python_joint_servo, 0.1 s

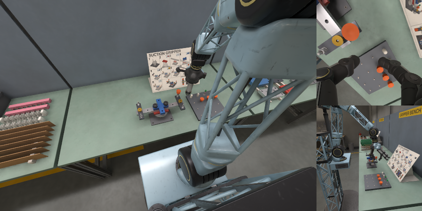R joints 0 4 -23 131 2 41 13, 482 -172 179, 7 -4 -100, 80 -60 8, 38, tips 0 -32 176, 30 123 158, 0 30 178, -30 124 157. Torso joints 463. Base. Head -17 54. Camera 10 182 755, 56 -17 -81, -29 -96 0
arm.servo_j([-0.005, 0.071, -0.399, 2.287, 0.029, 0.709, 0.231])
arm.gripper.move(0.038)
arm.move_thumb(0.000, -0.032, 0.176)
arm.move_index(0.030, 0.123, 0.158)
arm.move_middle(0.000, 0.030, 0.178)
arm.move_ring(-0.030, 0.124, 0.157)
torso.move(0.463)
base.move(0.000, 0.000, 0.000)
head.move(-0.296, 0.941)

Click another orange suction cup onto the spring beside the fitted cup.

arm.servo_j([0.085, 0.154, -0.429, 2.279, 0.106, 0.651, 0.056])
arm.gripper.move(0.039)
arm.move_thumb(0.000, -0.032, 0.175)
arm.move_index(0.030, 0.125, 0.156)
